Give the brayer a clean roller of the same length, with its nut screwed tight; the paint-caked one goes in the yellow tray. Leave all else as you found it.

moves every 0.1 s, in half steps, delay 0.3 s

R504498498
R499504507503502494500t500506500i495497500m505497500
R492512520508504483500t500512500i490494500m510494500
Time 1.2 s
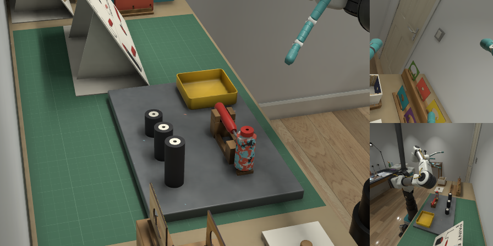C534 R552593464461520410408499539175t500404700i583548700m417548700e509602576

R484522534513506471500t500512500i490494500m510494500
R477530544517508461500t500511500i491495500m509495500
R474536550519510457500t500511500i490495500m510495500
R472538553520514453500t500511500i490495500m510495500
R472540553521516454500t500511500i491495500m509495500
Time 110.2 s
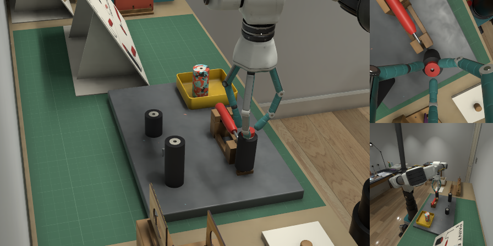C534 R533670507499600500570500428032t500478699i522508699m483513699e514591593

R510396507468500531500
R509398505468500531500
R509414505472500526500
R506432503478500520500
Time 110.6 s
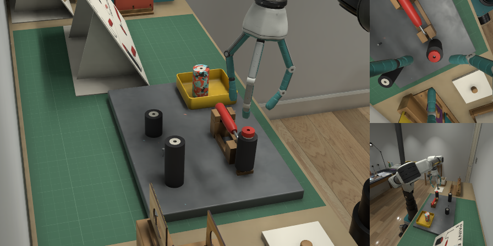C534 R533655507488598487570499428070t500458699i536520699m465521699e518584600

R506458500486500515500
R504476498
hold
hold
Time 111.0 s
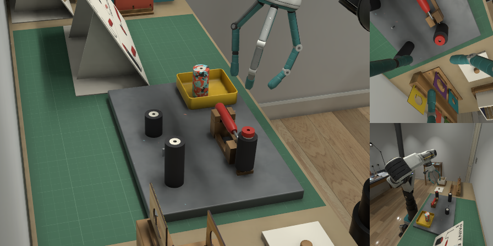C534 R533642507475593473570498428071t500458699i536521699m464521699e524578610

hold
hold
hold
hold
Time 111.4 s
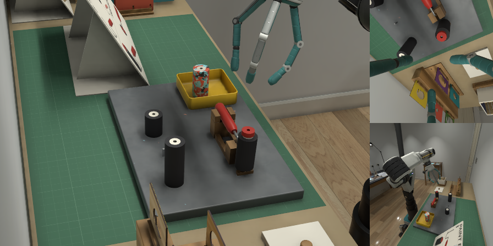C534 R533640507472592471570499428071t500458699i536521699m464521699e525577611

hold
hold
hold
hold
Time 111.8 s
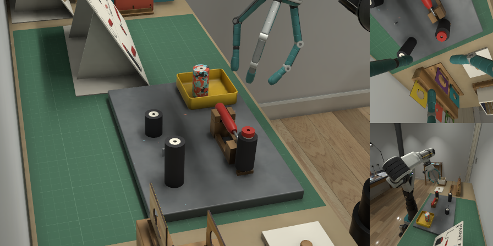C534 R533640507472592471570499428071t500458699i536521699m464521699e525577611

hold
hold
hold
hold
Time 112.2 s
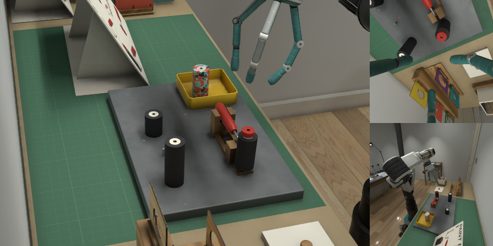C534 R533640507472592471570499428071t500458699i536521699m464521699e525577611

done
